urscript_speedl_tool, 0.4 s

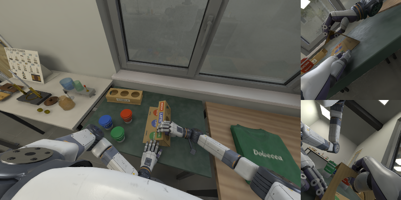R 60 603 277, -87 47 14, -46 -88 7, 0, tips 18 53 117, 21 67 124, 4 67 124, -13 68 121, -27 72 109. L 16 725 161, 10 95 30, -27 31 -91, 30, tips 56 -104 74, 27 -143 98, 4 -154 101, -18 -144 98, -40 -124 84. Base. Camera 1402, 0 74 68, 100 0 0

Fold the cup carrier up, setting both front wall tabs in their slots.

speedl(in_tool([-0.002, 0.000, 0.001, 0.00, 0.00, 0.00]), a=5) # right
rq_move(255) # right
set_thumb([0.000, 0.003, -0.002]) # right
set_index([0.000, -0.003, 0.000]) # right
set_middle([-0.001, -0.004, 0.001]) # right
set_ring([0.000, -0.004, 0.001]) # right
set_little([0.000, -0.006, 0.000]) # right
speedl(in_tool([0.000, 0.000, 0.000, 0.00, 0.00, 0.00]), a=5) # left
rq_move(216) # left
set_thumb([0.000, 0.000, 0.000]) # left
set_index([0.000, 0.000, -0.004]) # left
set_middle([0.000, 0.001, 0.002]) # left
set_ring([0.000, 0.000, 0.000]) # left
set_little([0.000, 0.000, 0.000]) # left
set_base([0.000, 0.000, 0.000])
